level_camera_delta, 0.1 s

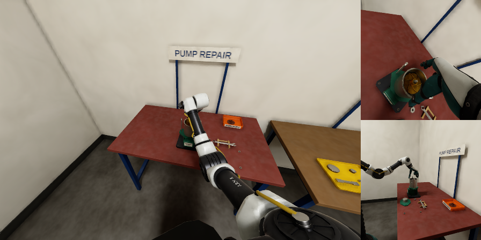R 71 499 638, 1 100 -1, -18 1 98, 96, tips 15 -13 123, 24 106 124, 7 107 126, -10 40 66, -22 39 59. Base. Camera 733, 0 62 78, 100 0 0

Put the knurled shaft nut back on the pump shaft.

R500481501t500500500i500500500m500501500r500500500l500500500 B500500500
